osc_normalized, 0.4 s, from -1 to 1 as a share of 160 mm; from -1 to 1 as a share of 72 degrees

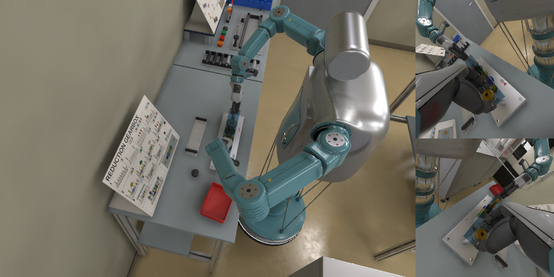R 366 -143 106, 0 -1 -100, -8 100 -1, 30, tips 14 25 124, 21 69 125, 4 69 125. L 366 138 104, 0 1 -100, 11 99 1, 31, tips 15 -24 125, 21 -70 125, 4 -70 125. Base. Camera 342 798 1180, 9 -56 -82, -97 -23 5

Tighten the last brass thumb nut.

[-0.001, -0.001, 0.002, 0.004, 0.002, 0.354, 0.36, 0.005, -0.006, 0.000, 0.000, 0.000, 0.000, 0.000, 0.000, 0.000, -0.005, -0.001, -0.002, 0.002, 0.002, 0.348, 0.35, 0.000, 0.000, 0.000, 0.000, 0.000, 0.000, 0.000, 0.000, 0.000, 0.000, 0.000, 0.000]
